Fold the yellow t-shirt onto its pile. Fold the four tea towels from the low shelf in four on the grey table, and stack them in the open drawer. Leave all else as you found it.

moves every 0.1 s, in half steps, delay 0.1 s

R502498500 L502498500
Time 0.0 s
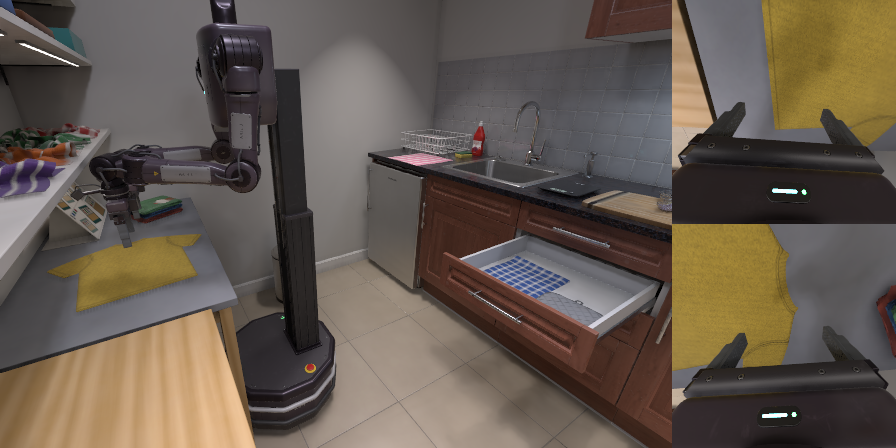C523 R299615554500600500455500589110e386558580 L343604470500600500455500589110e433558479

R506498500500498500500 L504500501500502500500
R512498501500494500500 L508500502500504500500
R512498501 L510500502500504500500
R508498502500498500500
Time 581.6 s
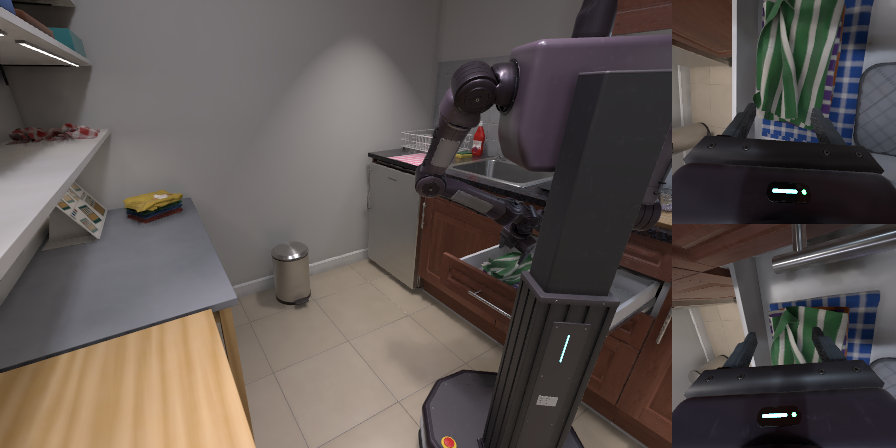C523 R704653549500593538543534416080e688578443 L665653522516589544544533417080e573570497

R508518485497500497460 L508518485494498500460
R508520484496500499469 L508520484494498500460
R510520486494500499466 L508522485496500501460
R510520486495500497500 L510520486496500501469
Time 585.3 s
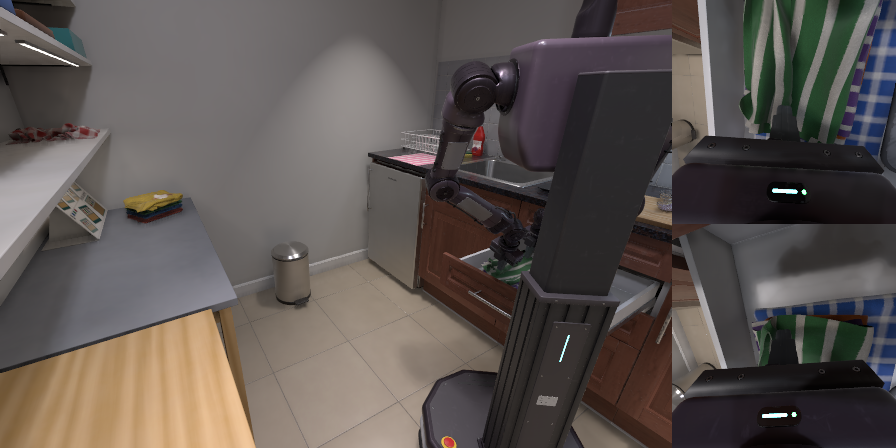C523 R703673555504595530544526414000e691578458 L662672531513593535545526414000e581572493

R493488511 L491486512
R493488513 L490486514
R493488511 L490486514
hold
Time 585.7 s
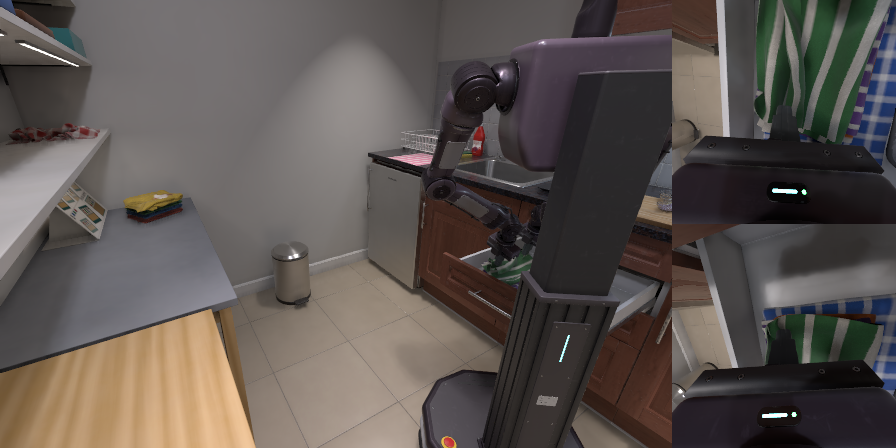C523 R701671558504595531544526414000e691578460 L660669534513593535545526414000e578572494

L500496500
R500498498
hold
hold
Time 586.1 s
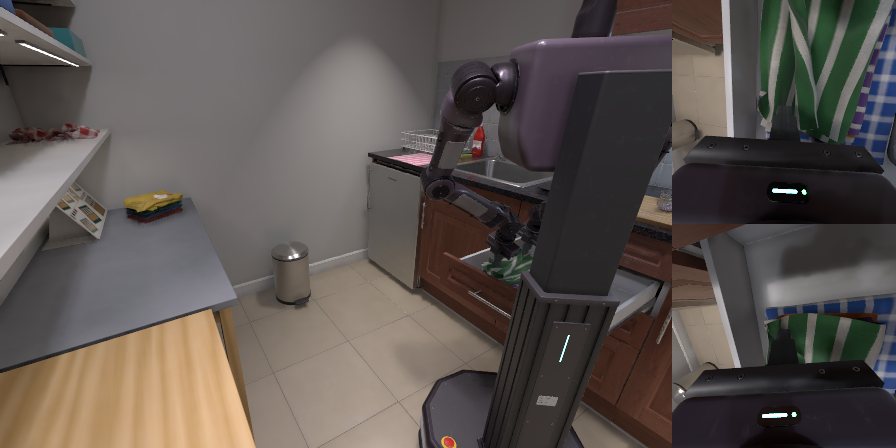C523 R701670558504595530544526414000e691578460 L660668534513593535545526414000e578571495

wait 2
R499500498 L498492500
R499502498500498502500 L498484500
R499502496497498503500 L496476499
R497502495495500503500 L496470501
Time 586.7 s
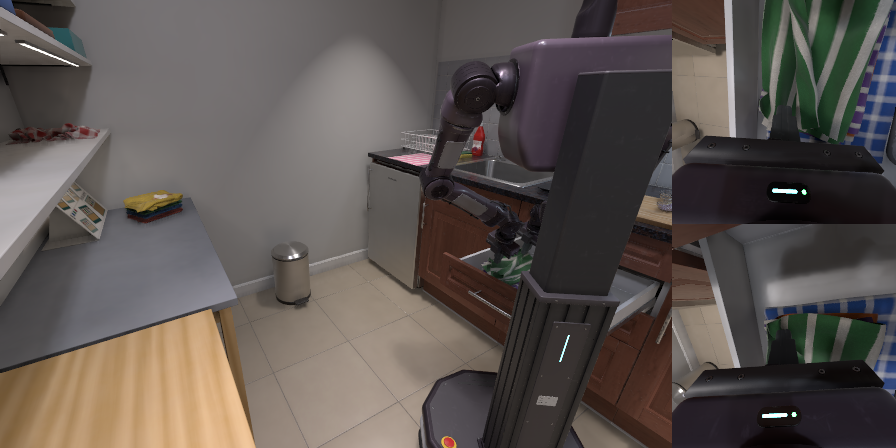C523 R701671558503595530545526414000e691578460 L660667535513593535545526414000e577571495

R495504495495498505500 L495462503
R495506495493498504500 L491456502
R496506493493498504500 L489454503502500500500
R494504490492498506500 L484454504502502500500
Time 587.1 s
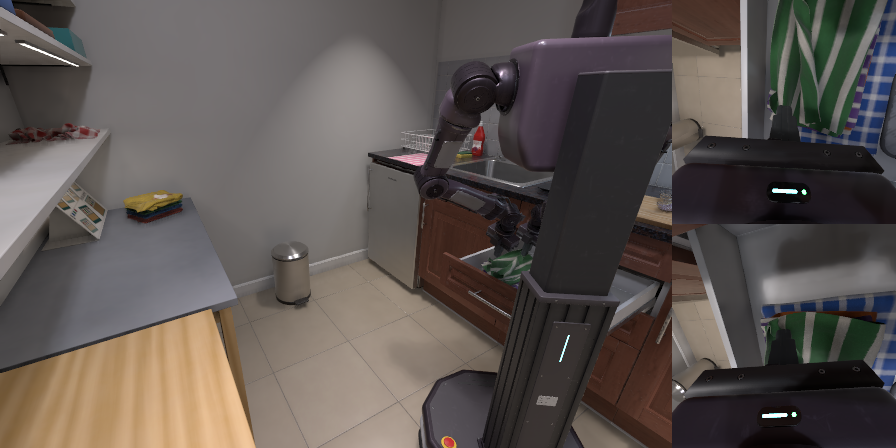C523 R700672557500597526545523414000e691577463 L659658535513593535545526414000e572571495

R492504490492498506500 L480454505502504499500
R490504489492498506500 L476456506504506499500e463488507
R489504487492498506500 L469458509504506501500e461486507
R486502488492498506500 L465458510502504500500
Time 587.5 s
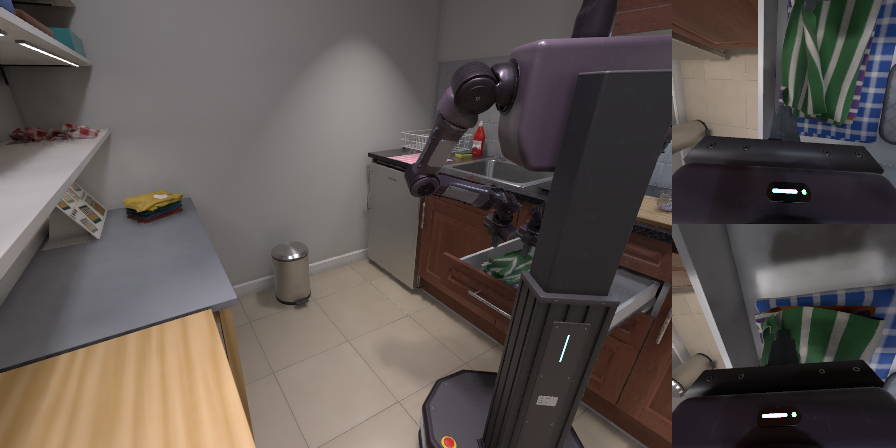C523 R699674555495598520545520413000e691577465 L655648537515592536542528414000e564569495

R486502488492498506500 L461460507502504499500
R487502486492498506500 L459464506504506499500
R485502486494498507500 L459466508504506501500
R485502488495500505500 L458468510504504501500
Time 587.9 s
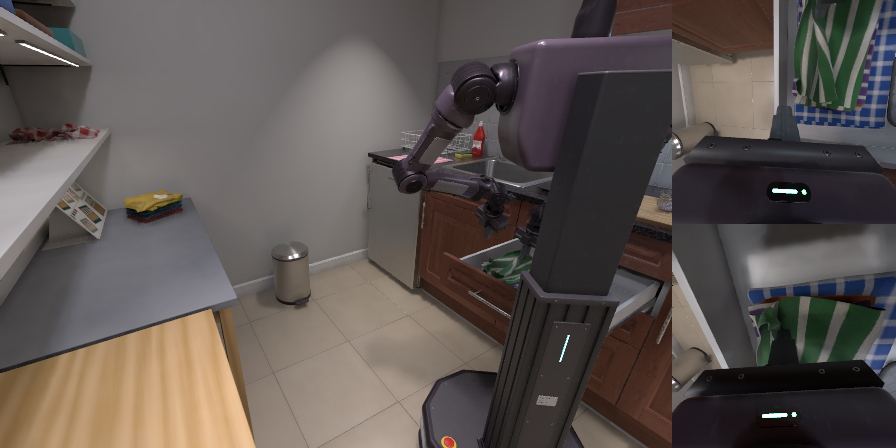C523 R696675552490599513546517413000e690576466 L646640538516591538539529413000e554565494

R487502486495500503500 L459470508504506499500
R487502486495500503500 L459472508502506499500
R483502485495500503500 L457476508502506499500
R483502487495500503500 L457476508502506499500
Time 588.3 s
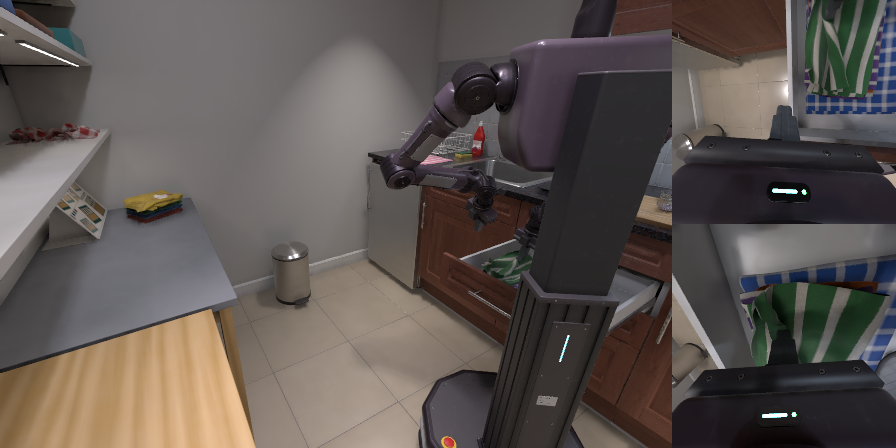C523 R693675550487599509546514412000e689576466 L637633541518590540535532412000e545561492

R481502485495498503500 L454476509502506499500
R479500484495498503500 L454480509502506499500
R480500482495500503500 L452482509502506499500
R481500485497500503500 L454482509502504500500
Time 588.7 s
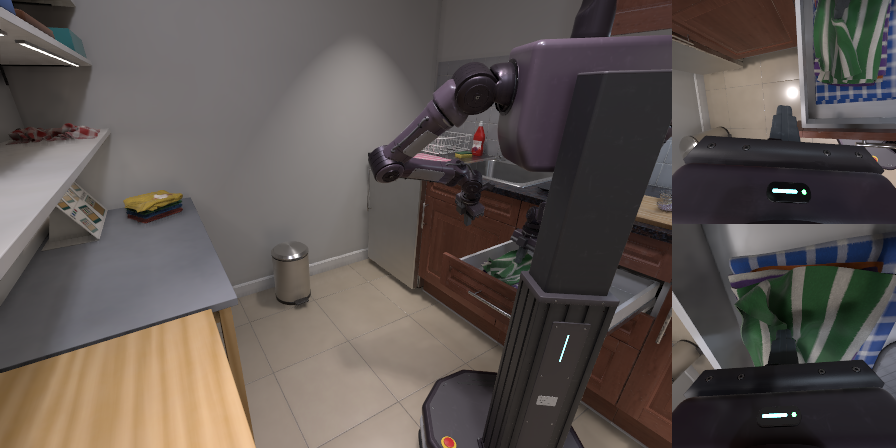C523 R688676547485599505546512412000e688576466 L627628543521589540531533411000e535555490

R485500486497500503500 L463486507502504500500e473470501
R488500489 L476492504
L487496503
L497498497502500500500
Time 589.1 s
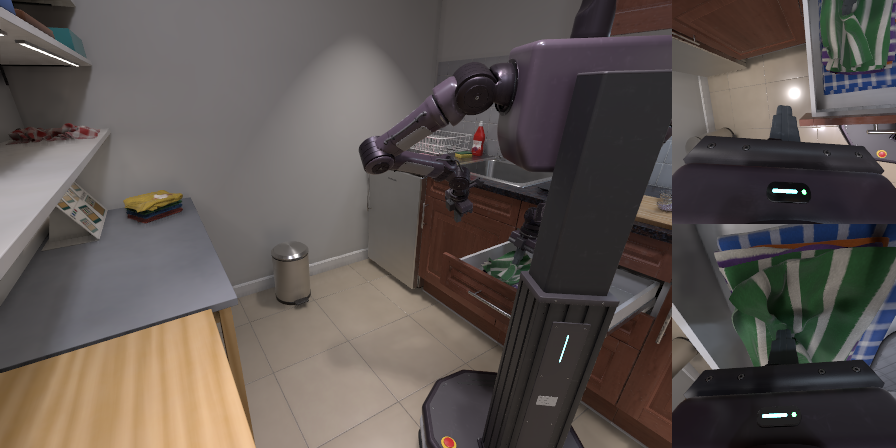C523 R685676544483599503546511412000e686577464 L618625545523588541529534410000e529548489

hold
L503500497
hold
R505498503
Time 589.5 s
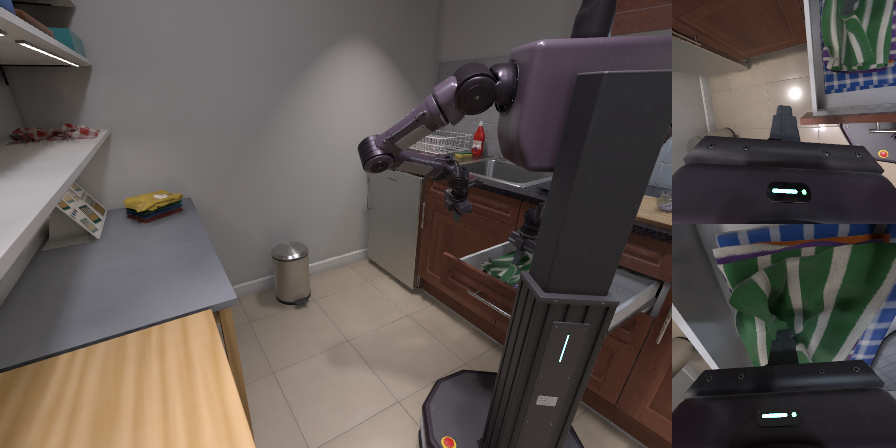C523 R685676544483598503546511412000e686577464 L618625545523588541528535411000e528548489

R513494507
R516490510500500498500
R516488508501500496510
R512476503501500494508
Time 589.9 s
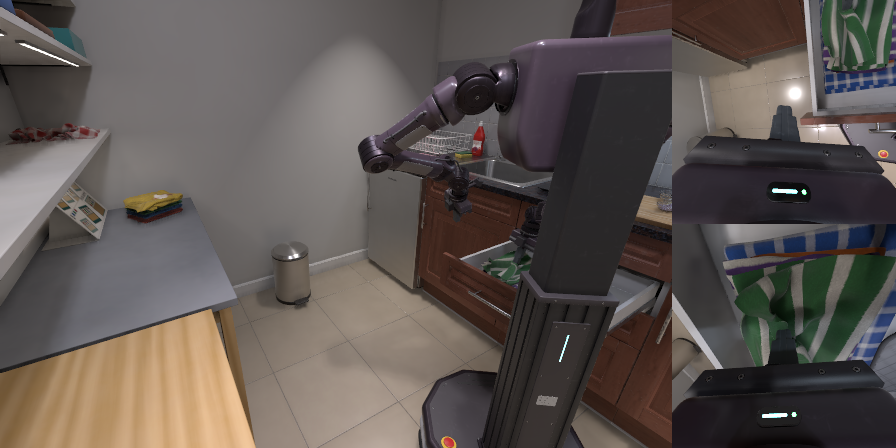C523 R687675546484599503546510412000e687576465 L618625545523588541529535411000e528548489

R506466493501500494512 L500498498
R500460485501500494500
R496458483501500494516
R490466481500502492500
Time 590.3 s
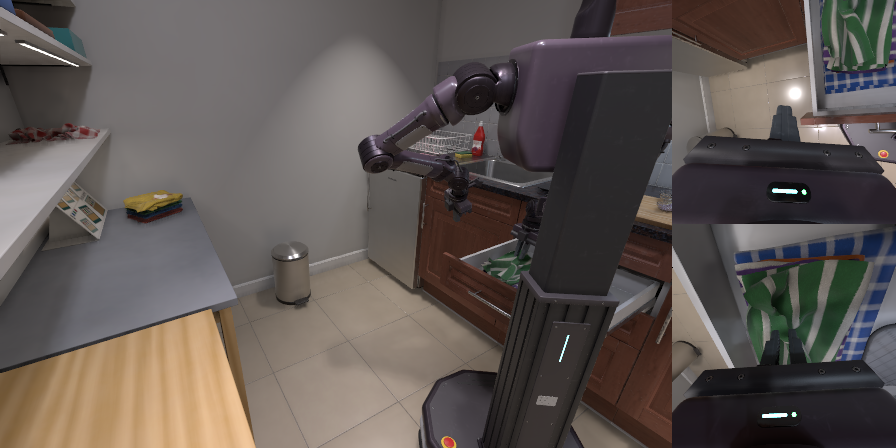C523 R688667545488599504546509412016e686577460 L618625545523588541529535411000e528548489

R485478480500502492505
R479482476500500492500
R474484471500500492505
R469486467500500494500
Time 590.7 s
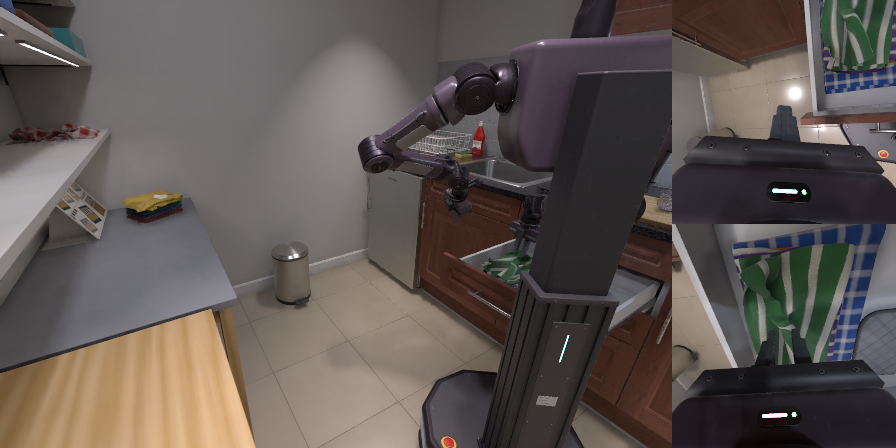C523 R684662540495600505546506411026e687578452 L618625545523588541529535411000e528548489

R465488466500500494504
R467492469500500492500
R469498469500500492504
R470502470500500494500
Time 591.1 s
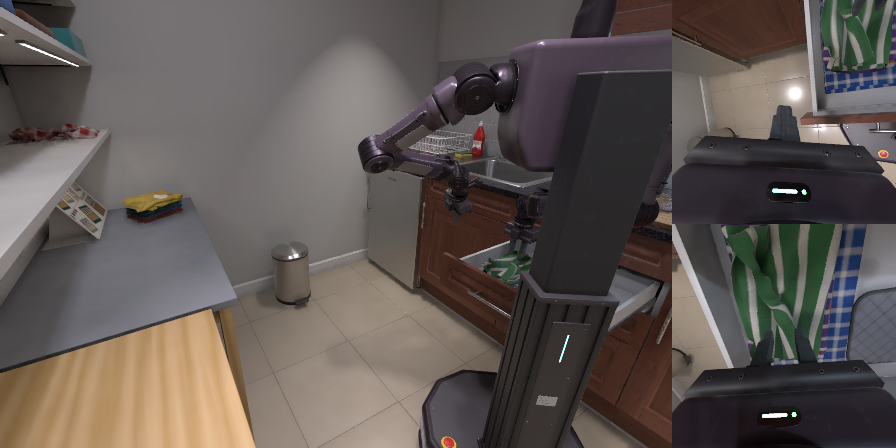C523 R676660533501600505546504411034e690579446 L617625545523588541529535411000e528548489

R470504472499500496503
R471506474499500496500
R471510474499500496500e511500499
R475512477501500496500
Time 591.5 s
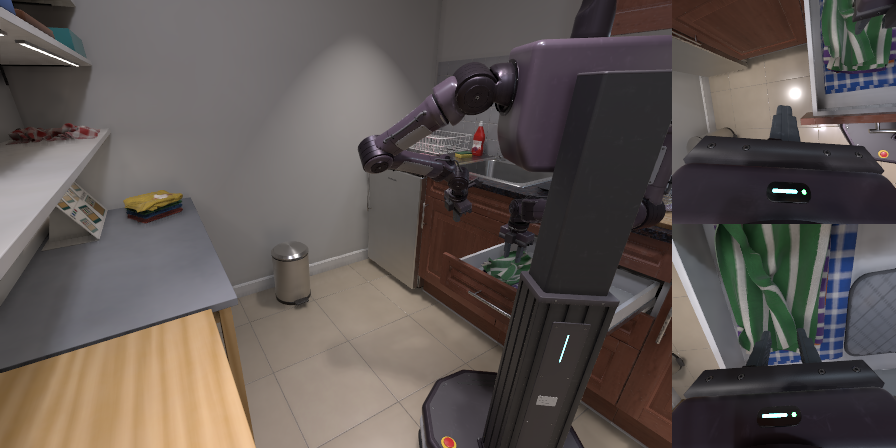C523 R669662527505600504546501411037e692579444 L617625545523588541529535411000e528548489

R482512483501500496503
R487510486
R492506492
R495502495
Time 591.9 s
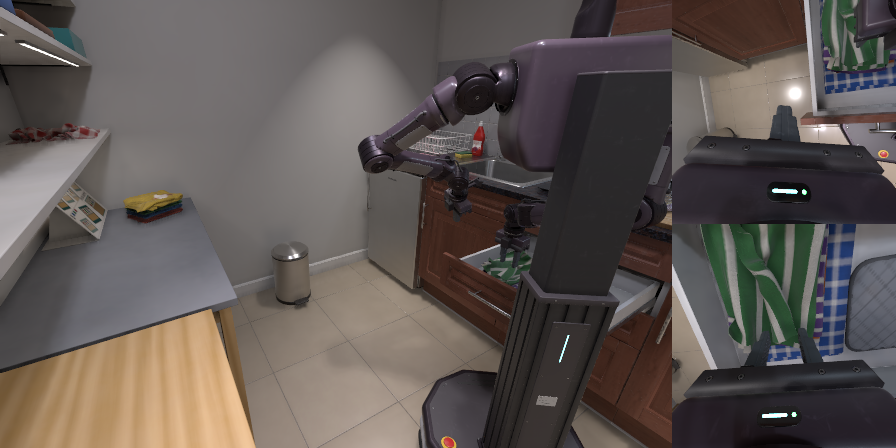C523 R665664524508600504546500411040e693579443 L618625545523588541529535411000e528548489

hold
hold
R500514492500500500497
R499530487
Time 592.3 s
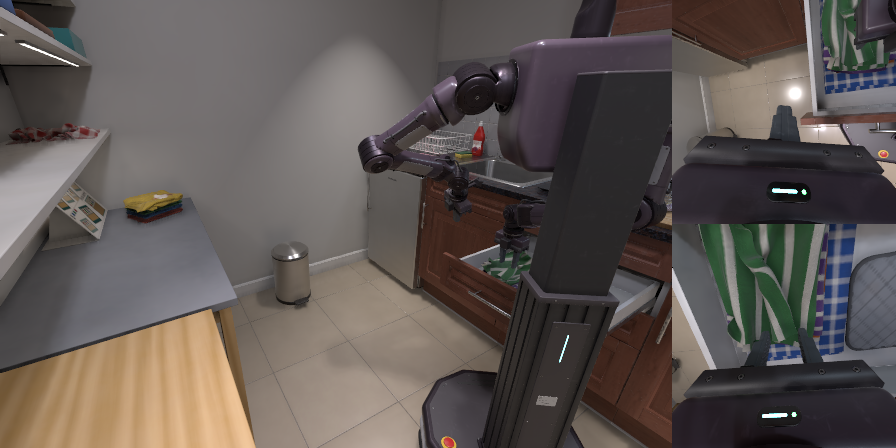C523 R665665523507600504546501411040e693579443 L618625545523588541529535411000e528548489

R500536485
R500534485500500500495
R499524489
R501516496
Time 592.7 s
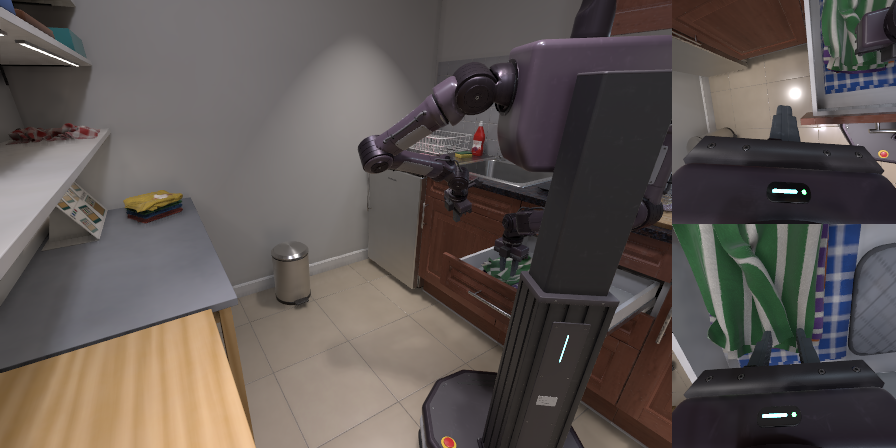C523 R664673520508600504546500411034e691579443 L617625545523588541529535411000e528548489

R502512499
R502510499
R500508500
R500508500500500500495
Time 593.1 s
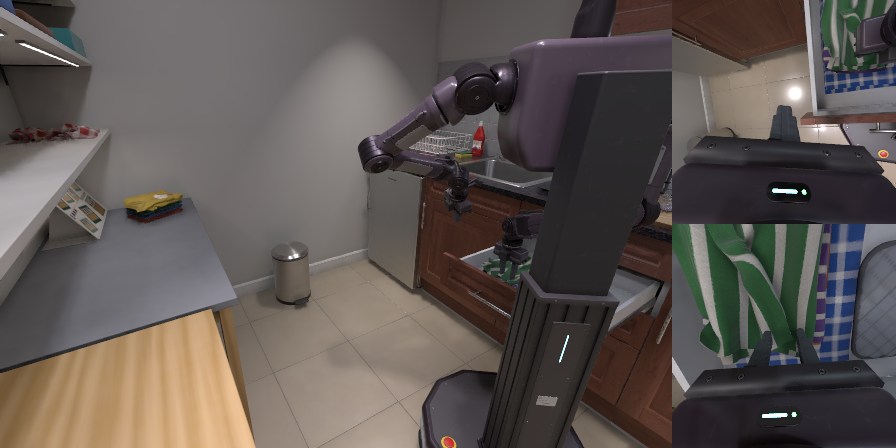C523 R665675520508600504546500411034e690579444 L617625545523588541529535411000e528548489

R500506500
R500502502500500500490
R499500504
R500500502500500500495
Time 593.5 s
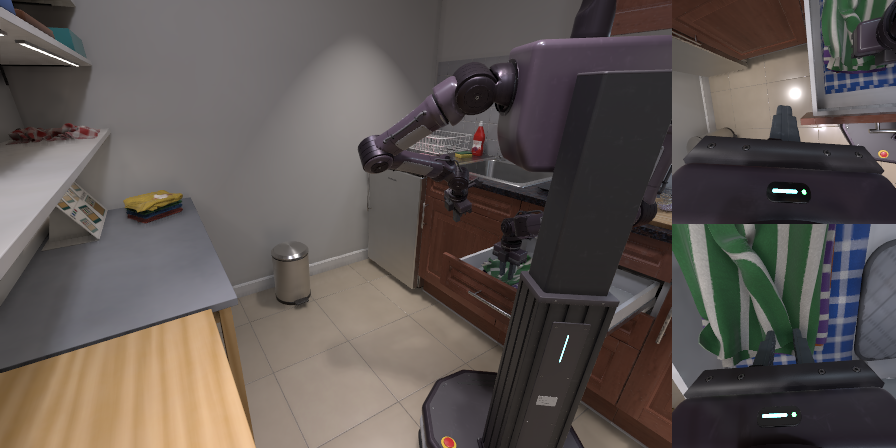C523 R664677521508600504546500411024e689579446 L617625545523588541529535411000e528548489

R500500502
R499498504502500500496
R499498504
R499500504500500500495
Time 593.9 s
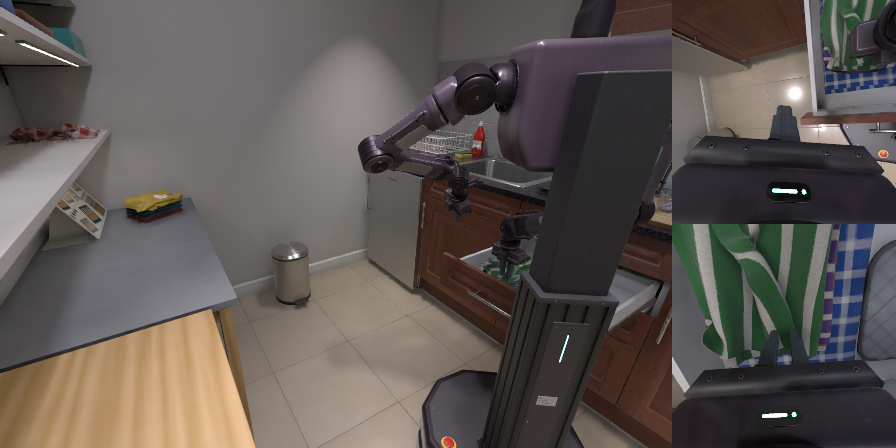C523 R664677522508600504546500411016e688579446 L618625545523588541529535411000e528548489

R499500504
R497500503
R498500501
R500500502500500500489
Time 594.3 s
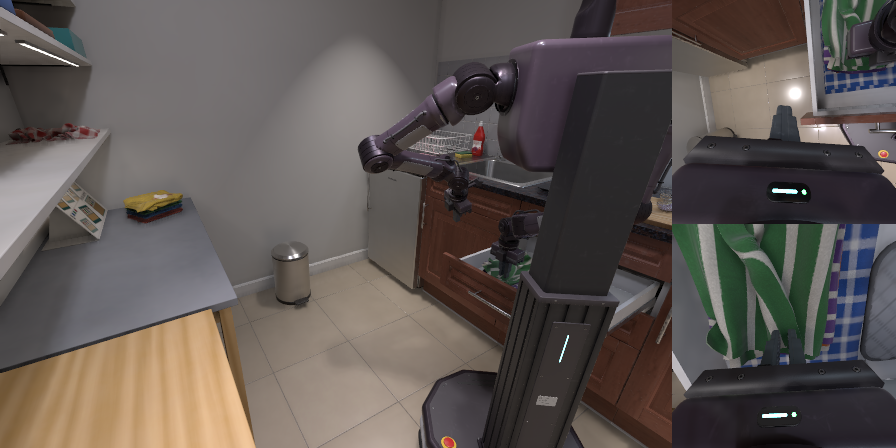C523 R663677523508600504546500411011e688579448 L617625545523588541529535411000e528548489

R499500504
hold
R500498502
hold
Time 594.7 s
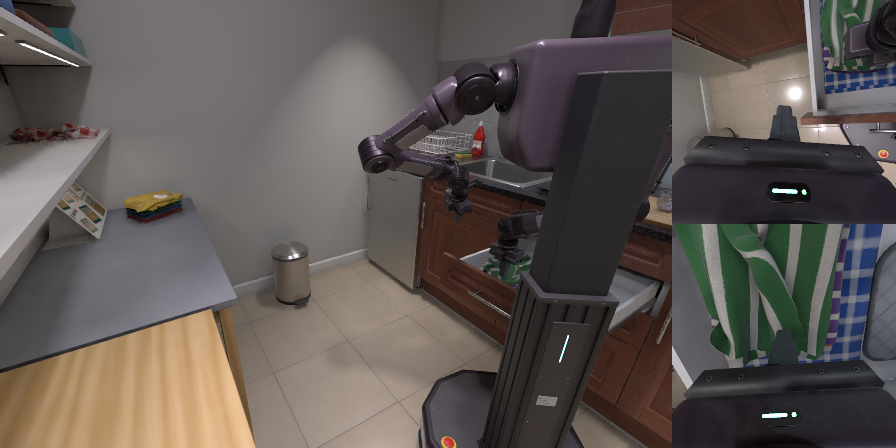C523 R663677524508600504546500411000e687579449 L617625545523588541529535411000e528548489

hold
hold
R500492500
R500484502
R499480504
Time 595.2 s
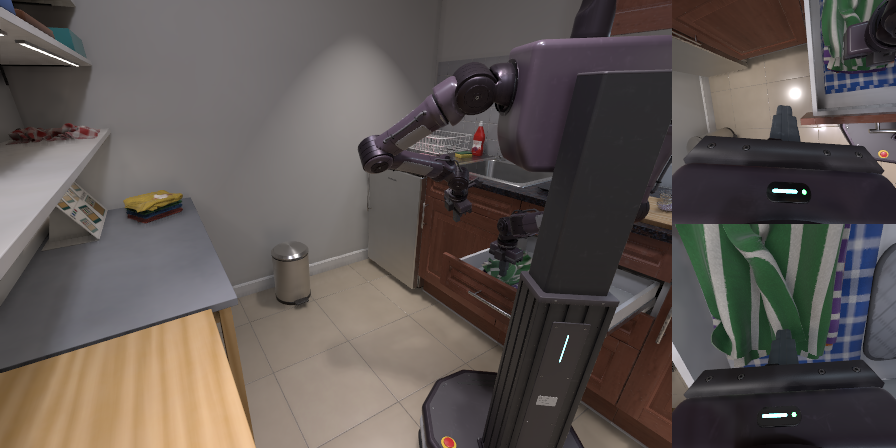C523 R662676524508600504546500411000e687579449 L618625545523588541529535411000e528548489

R497480503
R497480503
R499482504
hold
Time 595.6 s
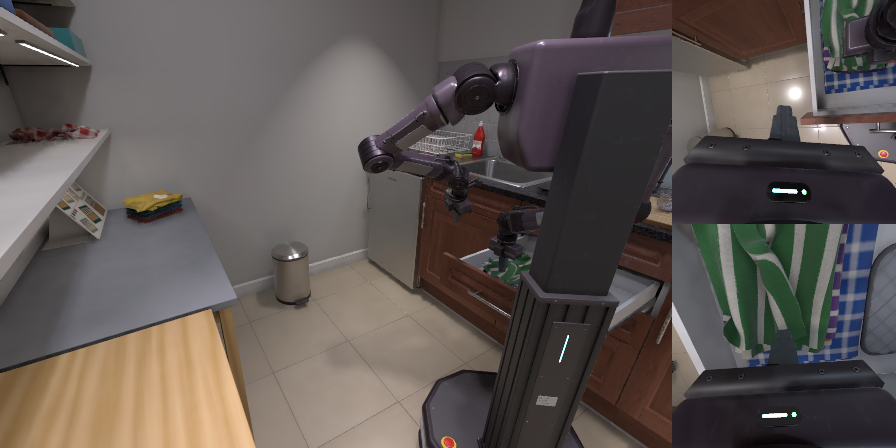C523 R662672526508600504546500411000e688579449 L618625545523588541529535411000e528548489

hold
R502498499
hold
R500500498500500500510
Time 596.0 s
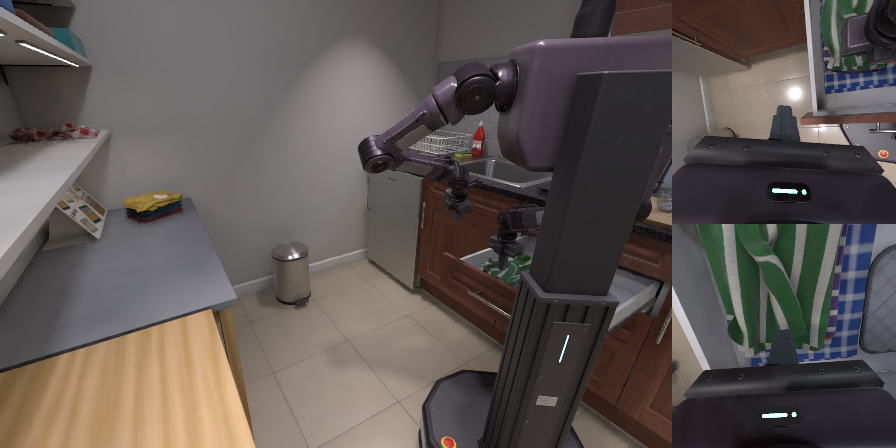C523 R662671526508600504546500411000e688579449 L617625545523588541529535411000e528548489

R501502494
R502504492502500500517
R504506491
R504506491500500500511
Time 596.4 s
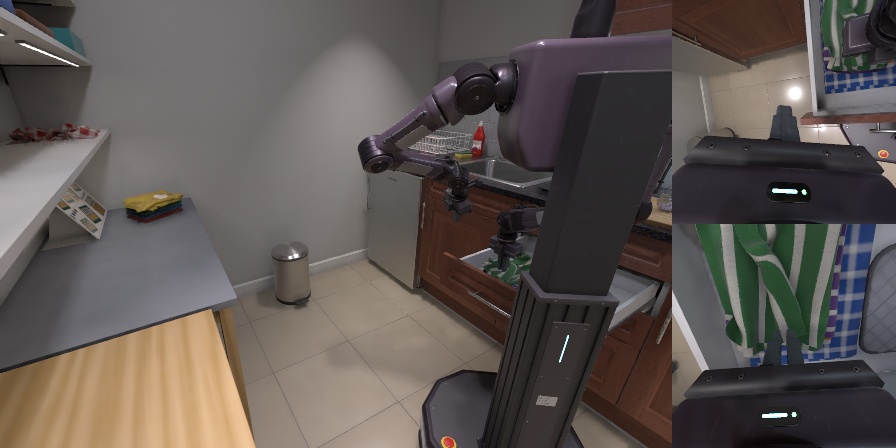C523 R662672525508600504546500411015e688579448 L617625545523588541529535411000e528548489

R505508489
R502508490
R501510494
R501514496
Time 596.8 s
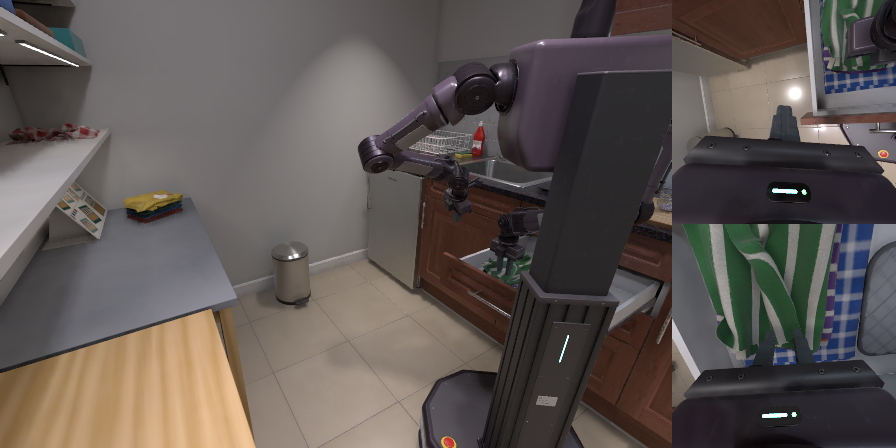C523 R662673523508600504546500411026e688579447 L618625545523588541529535411000e528548489

R502516499
R500516498
R500514498
R500512498
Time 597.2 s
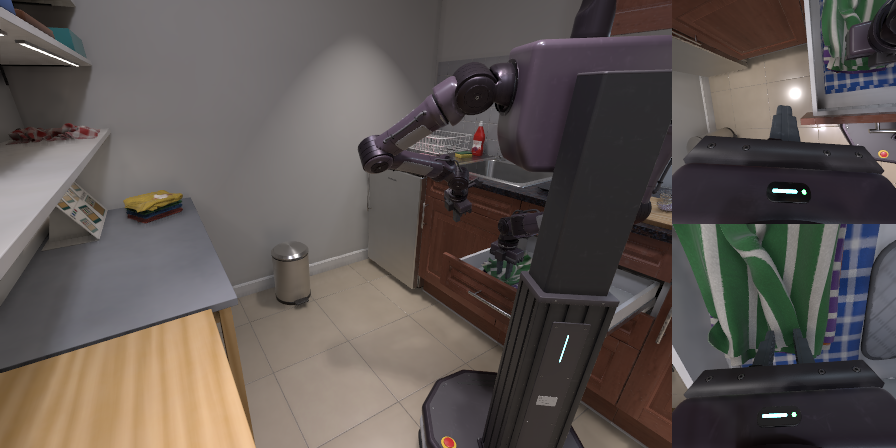C523 R663677523508600504546500411026e687579448 L617625545523588541529535411000e528548489

hold
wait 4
R502500499
hold
R502500500
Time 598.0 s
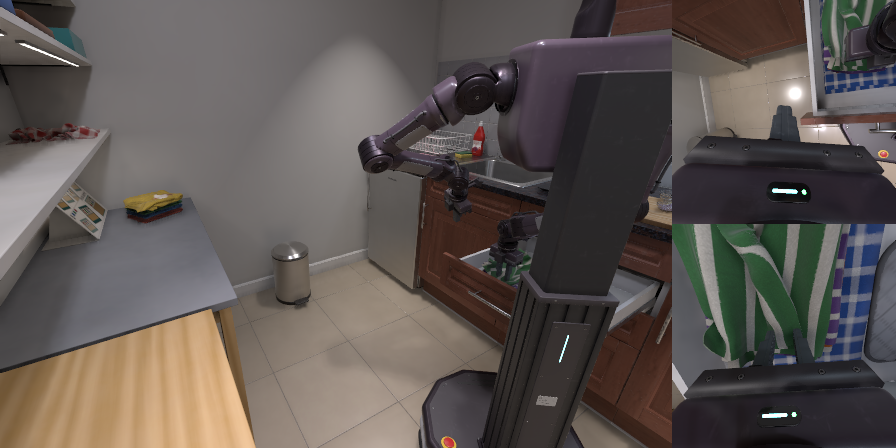C523 R663679523508600504546500411026e687579449 L618625545523588541529535411000e528548489

hold
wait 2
R502500499
R502502499
hold
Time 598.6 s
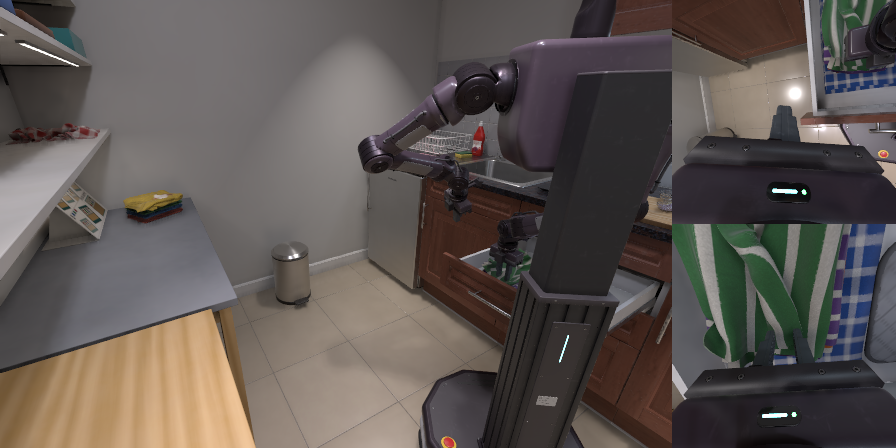C523 R663679523508600504546500411026e687579449 L617625545523588541529535411000e528548489

R500502498
hold
hold
hold
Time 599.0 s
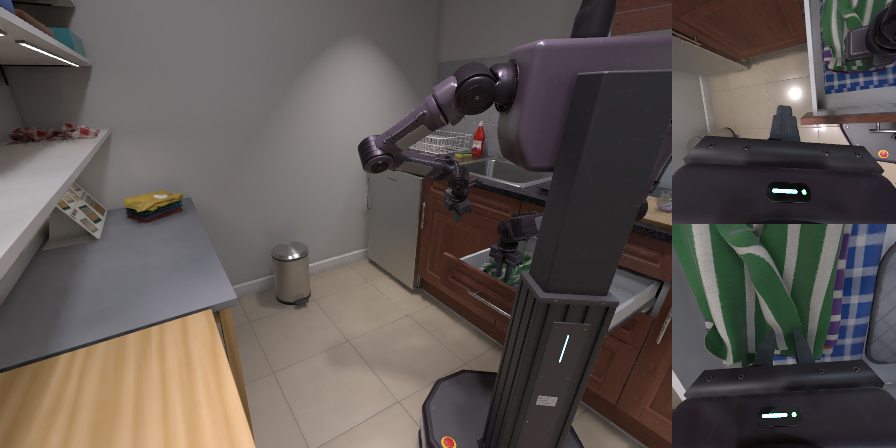C523 R663680523508600504546500411026e686579449 L617625545523588541529535411000e528548489

hold
R500500500500500500497
R500500502500500500493
R500500502
R500500502500500502490
R500500502
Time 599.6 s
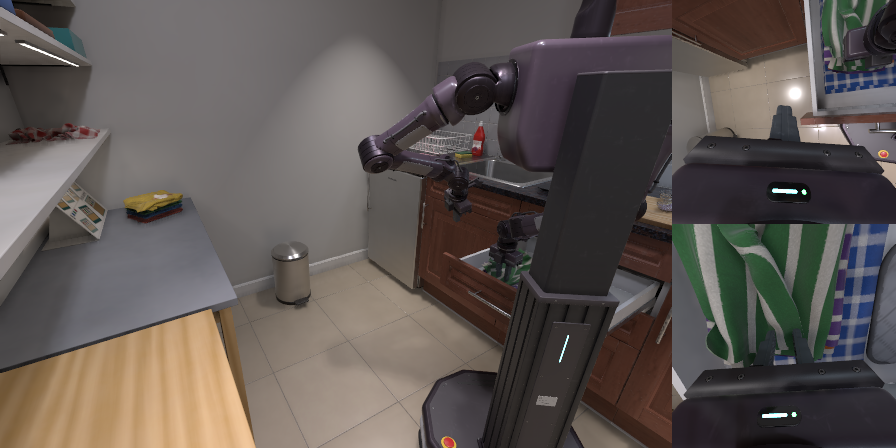C523 R662680524508600504546500411019e686578450 L618625545523588541529535411000e528548489

R499500504500500500495
R497500503
R498498501500500500497
R499498504
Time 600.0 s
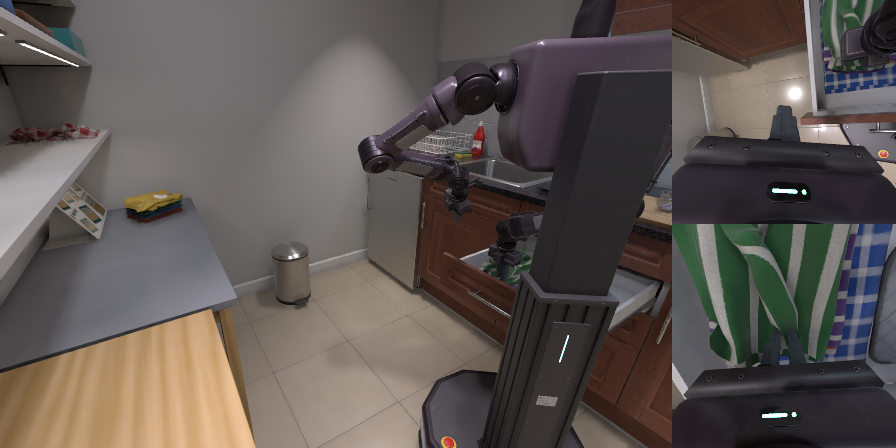C523 R662680525508600504546500411011e686578451 L618625545523588541529535411000e528548489

R499500504502500500497
R499500504
R500500502500500500504
hold
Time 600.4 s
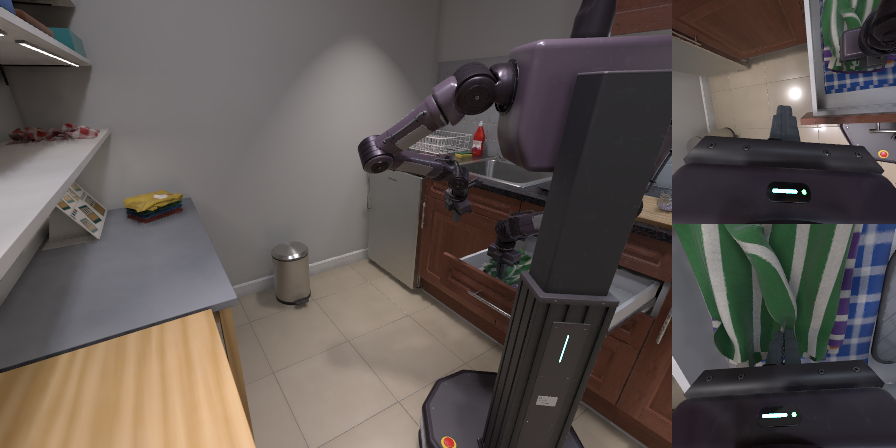C523 R662680526508600504546500411002e685578452 L617625545523588541529535411000e528548489

hold
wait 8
R500498498500500500495
hold
hold
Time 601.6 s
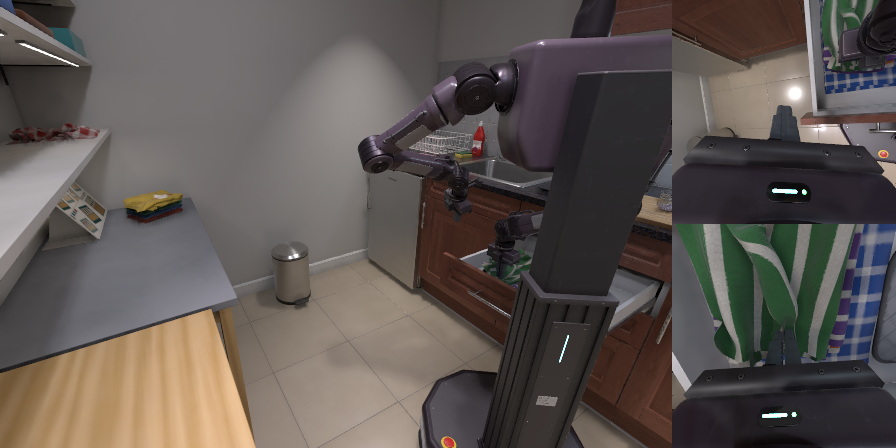C523 R661680526508600504546500411003e685578453 L617625545523588541529535411000e528548489

hold
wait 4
R502498500
R502494500
R500488498
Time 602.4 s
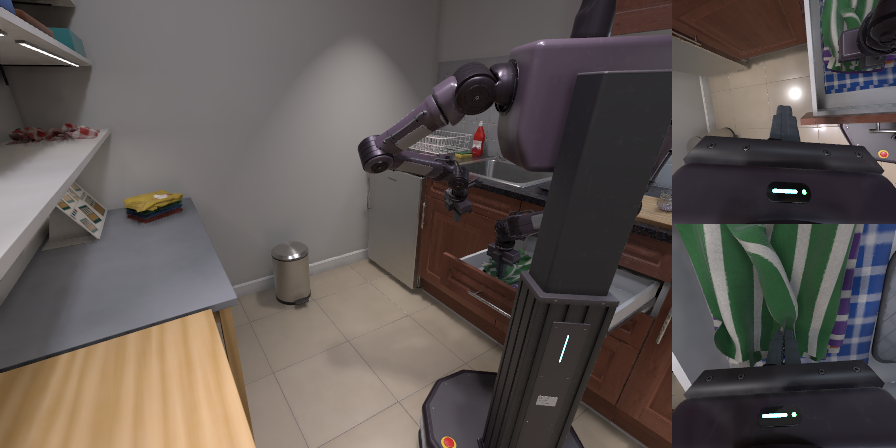C523 R661680526508600504546499411002e685578453 L617625545523588541529535411000e528548489

R500482498
R500478500
R500480502
R497482503
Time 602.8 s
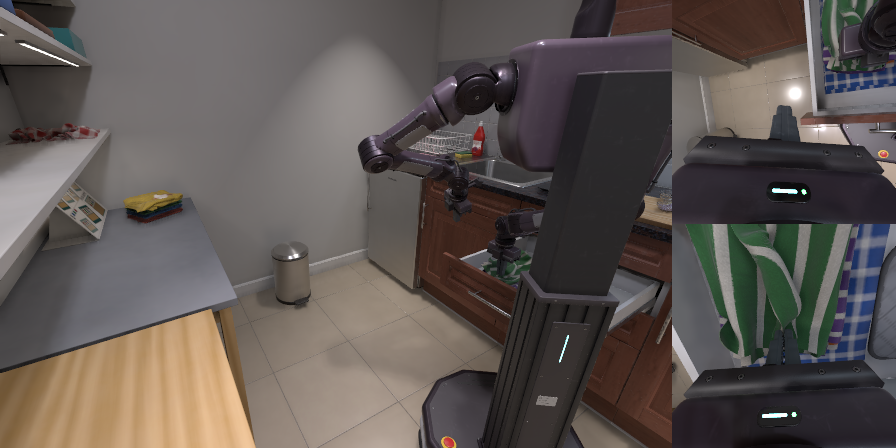C523 R661676526508600504546500411002e686578451 L618625545523588541529535411000e528548489

R496480507
R496482509
R498486510
R499490506
